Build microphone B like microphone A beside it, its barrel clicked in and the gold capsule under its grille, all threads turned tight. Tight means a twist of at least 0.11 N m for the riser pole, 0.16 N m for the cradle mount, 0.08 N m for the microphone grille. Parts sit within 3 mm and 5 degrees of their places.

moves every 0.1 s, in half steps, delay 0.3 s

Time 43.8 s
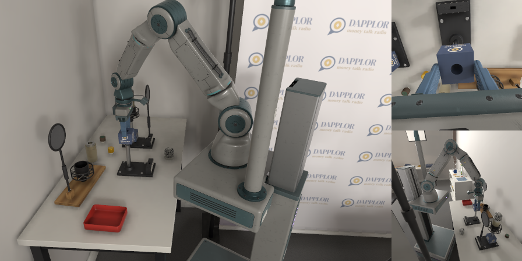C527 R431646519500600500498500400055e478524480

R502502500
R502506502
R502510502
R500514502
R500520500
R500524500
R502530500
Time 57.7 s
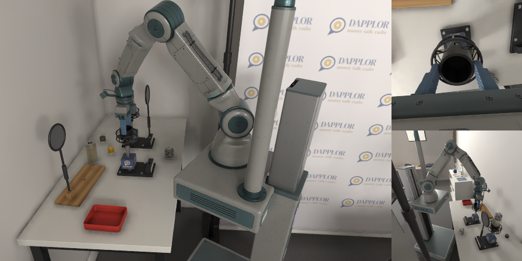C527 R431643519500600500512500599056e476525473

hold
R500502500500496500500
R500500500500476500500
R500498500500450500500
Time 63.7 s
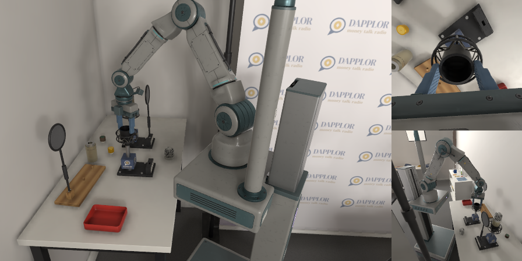C527 R430643519499600500579501439056e493524509

R502502502498608498500
R500502502498610498500
R500502502498610498500
R500502502498610500500
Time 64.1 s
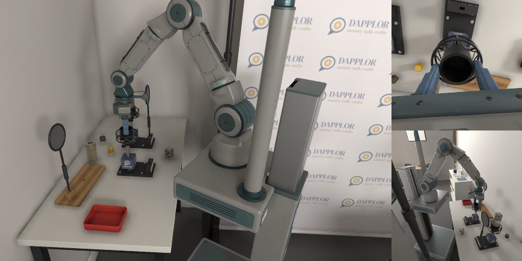C527 R431643519500600500512501401056e490522502

R500502502498610500500
R500502502498608500500
R500502502500608500500
R500502502500610500500
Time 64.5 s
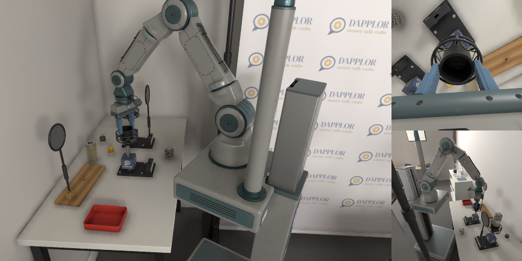C527 R431643519500600500437500422056e487522495

R500502502500610500500
R500502502500608500500
R500502502500608500500
R500502502500608500500
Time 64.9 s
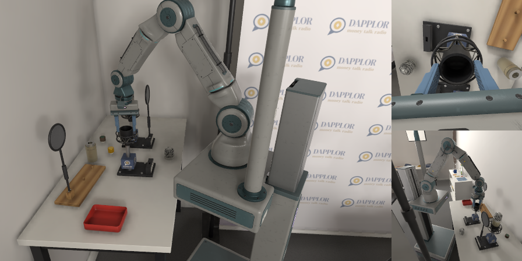C527 R431643519500600500400500491056e484522489

R500502500500608500500
R500502500500610500500
R500502502500610500500
R498502502500604500500
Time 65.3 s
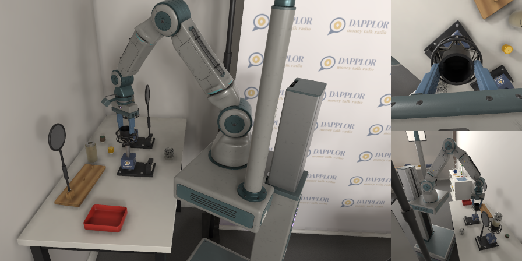C527 R431643519500600500424500565056e481523482

R498502502500588500500e487508480
R498502502500566500500
R498502502500538500500
hold
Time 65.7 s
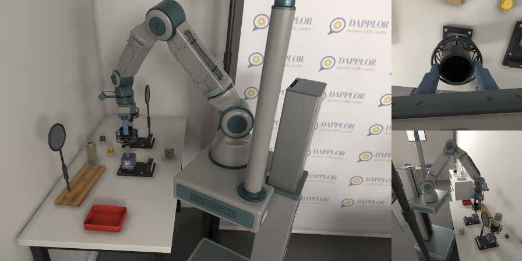C527 R431644519500600500491500600056e477524475

hold
hold
R498502502500498500510
hold
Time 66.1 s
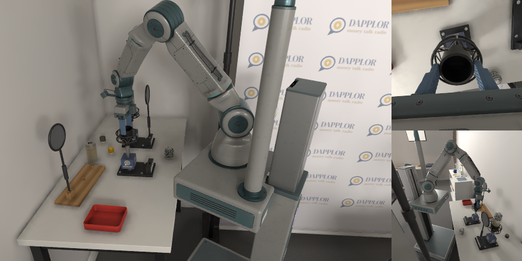C527 R431644519500600500515500599056e476525473

R500502500
hold
R502500498500486500500
R500500500500464500500
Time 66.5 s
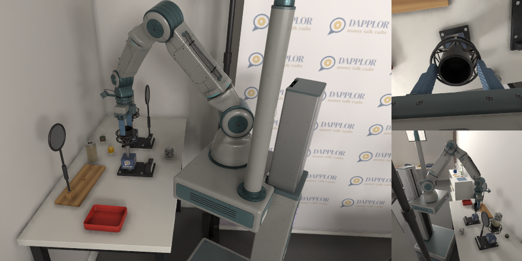C527 R431644519500600500514500599066e476525473

R500500502500436500500
R500498500500412500500
R500498500500396500500
R500498500500392500500
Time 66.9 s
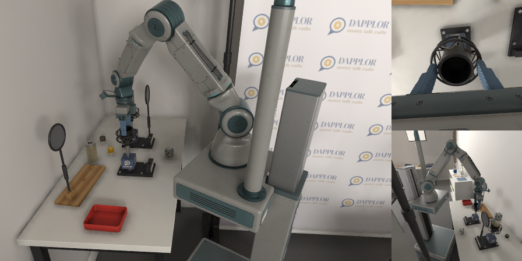C527 R431644519500600500497500600066e476525474

R500500500500392500500
R500500500500392500500
R502500500500392500500
R500500500500392500500
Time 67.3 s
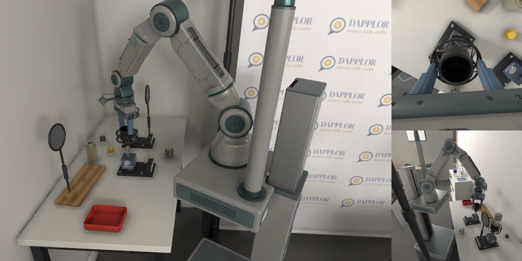C527 R431644519500600500429500571066e480523480

R500500500500392500500
R500500502500392500500
R500500502500392502500
R500498500500392502500
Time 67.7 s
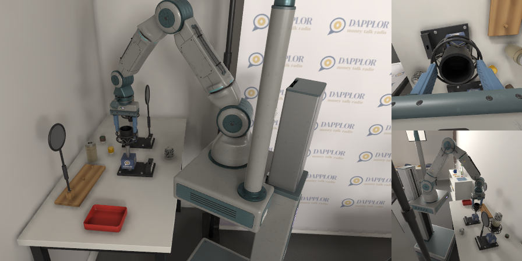C527 R431644519500600500400500498066e483522487

R502498500500392500500
R502500500500392500500
R500502500500392500500
R500500500500392500500
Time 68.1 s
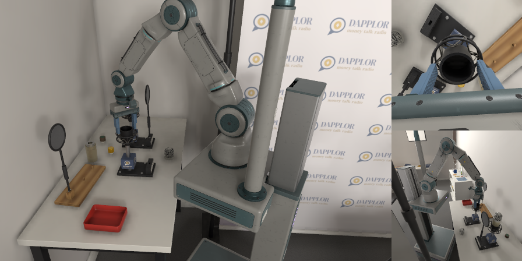C527 R431643519500600500431500427066e486522494

R500500500500392500500
R500500500500392500500
R500500500500392500500
R500500500500392502500
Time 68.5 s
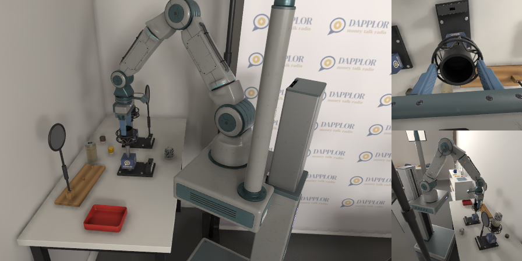C527 R431643519500600500504500400066e489522500

R500500500500392502500
R500500500500392500500
R500500500500392500500
R500500500500392502500
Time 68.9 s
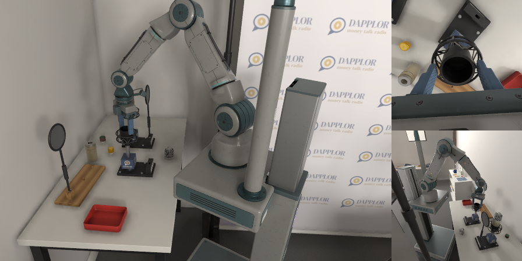C527 R431644519500600500574500433066e492523507

R502500500500392502500
R502500500500392500500
R500502500500392500500
R500500500500392502500
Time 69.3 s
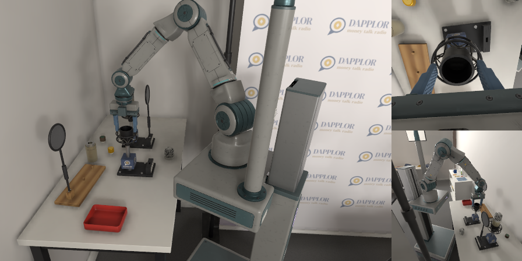C527 R430643519500600500600500506066e495525514

R500500500500390502500
R500500500500390500500e517528546
R500500502500402500500
R500500502500422500500
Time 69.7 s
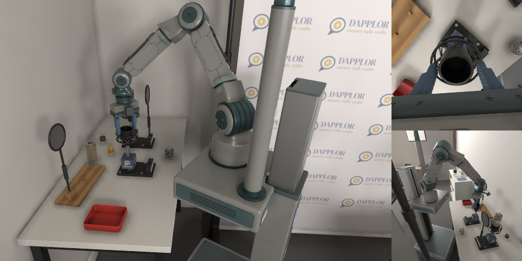C527 R431643519500600500565500576066e498529522

R500500498500450500500
R500500498500478500500
hold
hold
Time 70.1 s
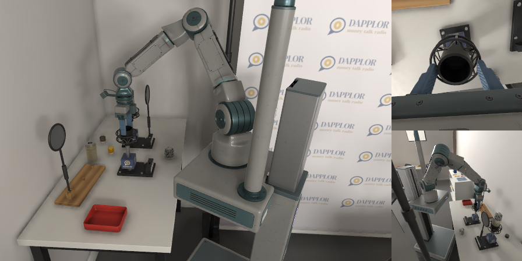C527 R430643519500600500510500599066e501534530

R500500500500500500483
hold
hold
hold
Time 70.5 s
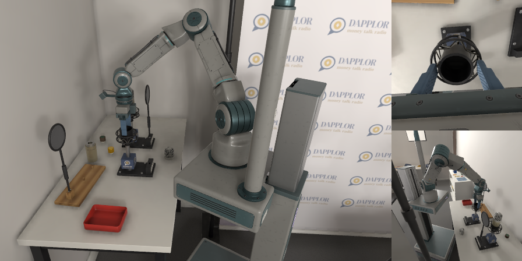C527 R430643519500600500500500600066e501535531

R500500502500514500500
R500500502500536500492
R500502502500564500500
R500502502500590500500
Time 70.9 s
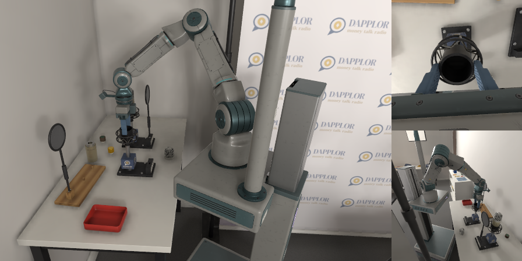C527 R430643519500600500501500600055e501535531

R500502502500606500500
R500500502500610498500
R500500502500610498500
R500500502500610498500
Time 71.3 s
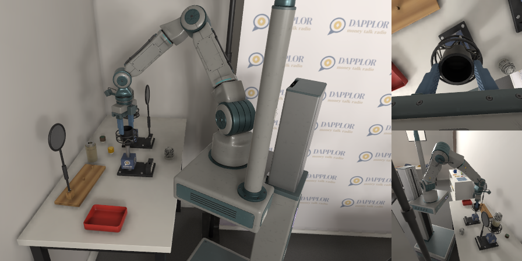C527 R430644519500600500550500586055e500531526

R501500504500610500500
R501500504500608498500
R501500504500610498500
R501500504500610498500
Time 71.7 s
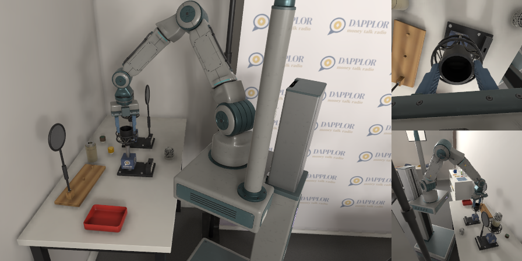C527 R430644519500600500597500524055e497527518

R501500504502610498500
R501500504502610498500
R503500504500610498500
R503500504500610498500
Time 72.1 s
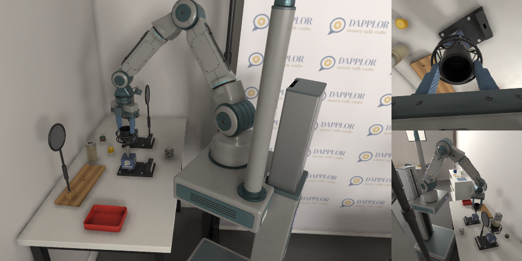C527 R430644519499600500585500448055e493524510

R502500502500610498500
R502500502498608498500
R502500502498608498500
R502500502498610498500
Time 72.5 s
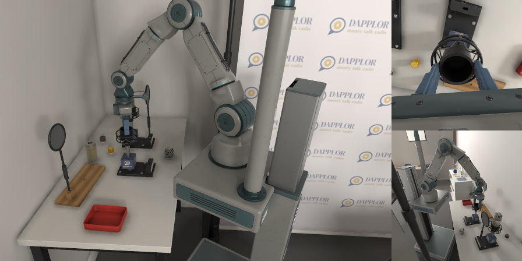C527 R430644519499600500522501402055e490522503

R502500502498610498500
R502500502498610498500
R502500502498610500500
R500500502498610500500
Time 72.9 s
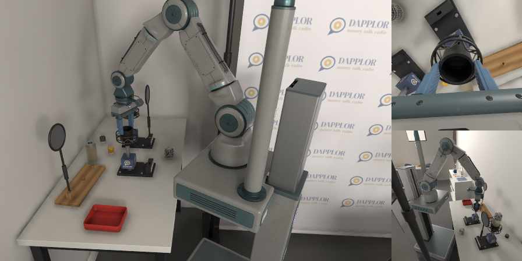C527 R431644519500600501445501416055e487522496

R500500500498608500500
R500500500498608502500
R500500500498608502500
R500500500498608502500
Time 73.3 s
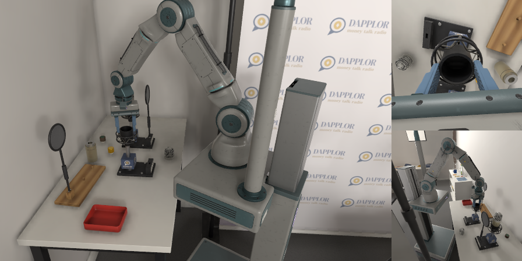C527 R431644519501600500402501481055e484522489

R500500500500608502500
R498500502500610502500
R498500502500608500500
R498500502500608500500
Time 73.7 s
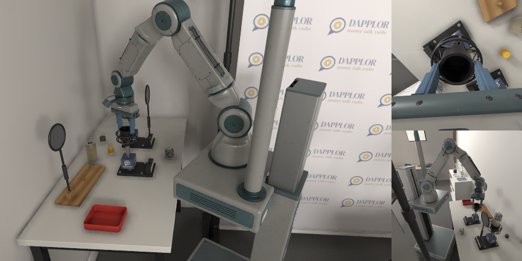C527 R431644519501600500418501557055e481523483

R498500502500598500500
R498500502500580500500
R500500502500558500500
R500500502500530500500
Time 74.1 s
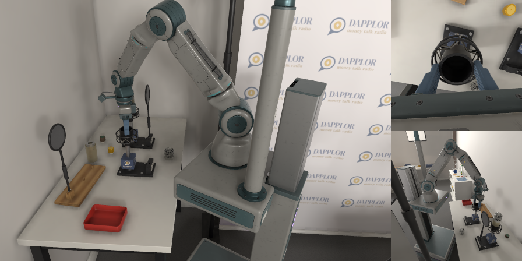C527 R431644519500600500481500598056e477524476

hold
hold
hold
R500500502500500500510
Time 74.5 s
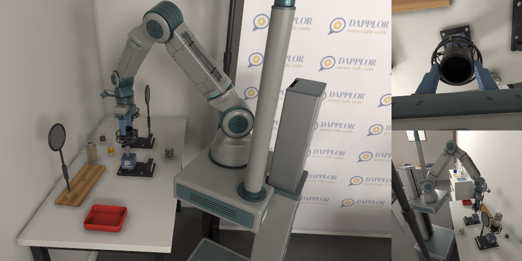C527 R431644519500600500514500599055e476526472

hold
hold
hold
R502494498
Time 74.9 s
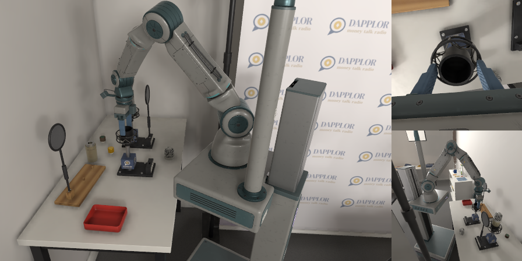C527 R431644519500600500514500599065e475526472

R502484500
R492472503500498500500
R477466508500496500500
R452472516500484500500
R427484526500466500500
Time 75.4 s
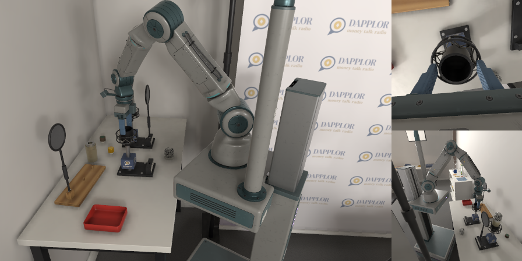C527 R431642519500600500514500599065e476525472

R410498533500448500504
R402508536500436500500
R402518536500430500500
R404530536500428502500
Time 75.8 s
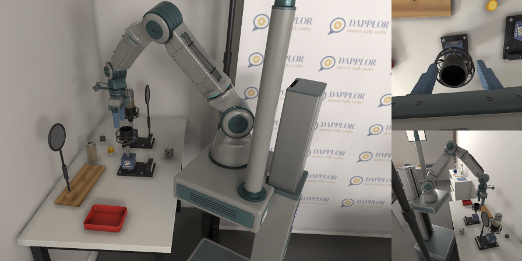C527 R421637522500600500501500600065e474527474

R410544533500428502500
R416556530500428502500
R429570525500430502500
R447582521500436502500
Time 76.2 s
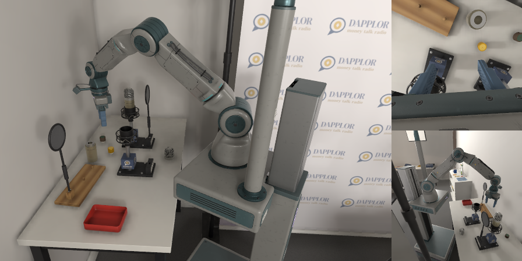C527 R401640530500600500454500589069e463540484

R464582514500448502500
R481574507500466502500
R490556502500484502500
R498536500500494500500
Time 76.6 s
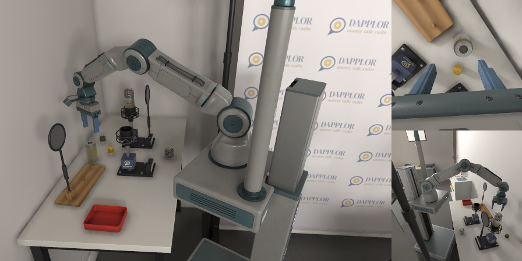C527 R386654536500600500416501555069e454559494

R498518500
hold
hold
hold
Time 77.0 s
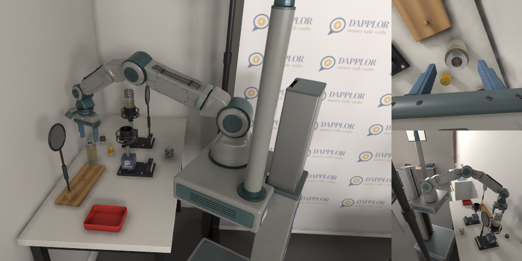C527 R383667537500600500409500540069e450569498

R502500500
hold
R500504500
R500512500
R500524502
